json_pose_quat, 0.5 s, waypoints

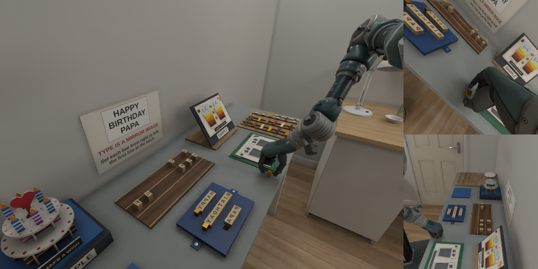R 258 -327 824, 0 0 -100, 100 -10 0, 15, tips 15 26 124, 15 68 126, 7 43 74, -10 40 66, -21 39 60. Base. Camera 344 265 1284, 24 -84 -49, -96 -28 1
{"arm": {"position": [0.258, -0.327, 0.824], "rotation": [0.002, -0.740, -0.672, -0.002], "gripper": 0.015, "thumb": [0.015, 0.026, 0.124], "index": [0.015, 0.068, 0.126], "middle": [0.007, 0.043, 0.074], "ring": [-0.010, 0.040, 0.066], "little": [-0.021, 0.039, 0.060]}, "base": [0.000, 0.000, 0.000]}

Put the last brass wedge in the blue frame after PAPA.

{"arm": {"position": [0.258, -0.327, 0.825], "gripper": 0.004, "thumb": [0.015, 0.033, 0.124], "index": [0.016, 0.058, 0.126], "middle": [0.006, 0.044, 0.074]}}
